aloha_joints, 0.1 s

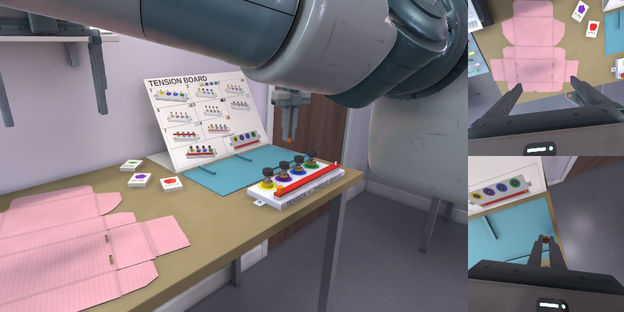R joints 83 43 -89 100 -96 87 -105, 617 -245 61, 0 0 -100, -31 -95 0, 16. L joints 138 74 -123 113 106 -98 36, 471 473 271, 0 0 -100, 0 -100 0, 128. Torso joints 673. Base. Camera -106 539 380, 75 -56 -35, -60 -80 0
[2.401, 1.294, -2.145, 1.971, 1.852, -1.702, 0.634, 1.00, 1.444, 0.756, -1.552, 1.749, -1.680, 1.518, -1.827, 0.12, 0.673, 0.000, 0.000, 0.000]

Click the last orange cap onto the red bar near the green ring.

[2.403, 1.293, -2.143, 1.970, 1.854, -1.705, 0.634, 1.00, 1.503, 0.816, -1.544, 1.945, -1.628, 1.565, -1.738, 0.00, 0.671, 0.000, 0.000, 0.000]
